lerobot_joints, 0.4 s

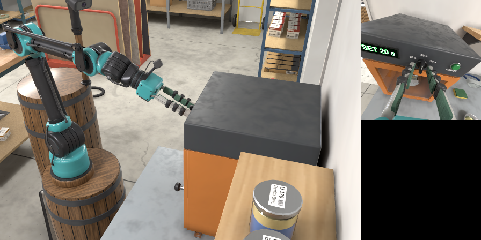R joints -27 -14 87 34 31 -38, 720 298 1282, 64 64 -42, 71 -71 0, 34. Camera 1554 -138 1860, -75 37 -55, 45 89 -1
{"j1.pos": -26.7, "j2.pos": -13.9, "j3.pos": 87.3, "j4.pos": 34.2, "j5.pos": 30.7, "j6.pos": -38.4, "grip.pos": 29}

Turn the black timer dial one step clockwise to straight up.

{"j1.pos": -24.3, "j2.pos": -19.1, "j3.pos": 81.3, "j4.pos": 33.7, "j5.pos": 34.4, "j6.pos": -39.1, "grip.pos": 63}
